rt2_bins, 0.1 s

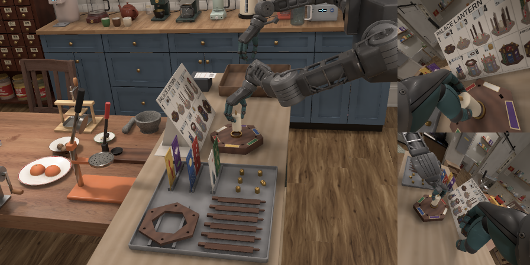R 466 -379 296, 0 0 -100, 77 64 0, 28, tips 15 25 124, 23 68 125, 6 68 125, -10 40 66. L 523 -111 124, -1 0 -100, -92 -38 1, 33, tips 15 -21 124, 21 -70 126, 4 -68 125, -12 -63 122. Base. Camera 435 1578 988, 13 -87 -48, -99 -11 -7

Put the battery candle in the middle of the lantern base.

0 128 128 128 128 128 128 179 128 128 128 128 128 128 128 128 128 128 128 128 128 128 126 128 128 127 208 128 128 128 128 128 128 128 128 128 128 128 128 128 128 128
